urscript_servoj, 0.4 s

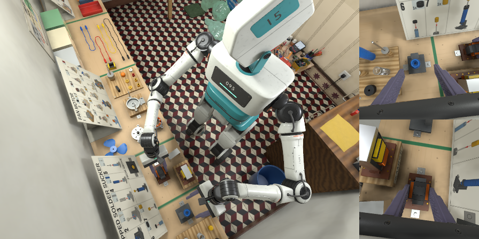R joints 57 10 -56 67 -118 77 -32, 565 24 839, 10 41 -91, 97 -24 0, 50. L joints 55 51 -51 105 -121 82 30, 557 256 931, 42 -10 -90, -24 -97 0, 76. Torso joints 377. Camera 647 179 1887, -31 -27 -91, -74 67 6
servoj([0.9926, 0.1723, -0.9827, 1.1739, -2.0564, 1.3512, -0.5621]) # right
rq_move(156) # right
servoj([0.9608, 0.8961, -0.8952, 1.8376, -2.1131, 1.4345, 0.5199]) # left
rq_move(103) # left
set_torso([0.377])

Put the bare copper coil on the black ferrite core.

servoj([0.9968, 0.1670, -0.9865, 1.1662, -2.0584, 1.3561, -0.5603]) # right
rq_move(134) # right
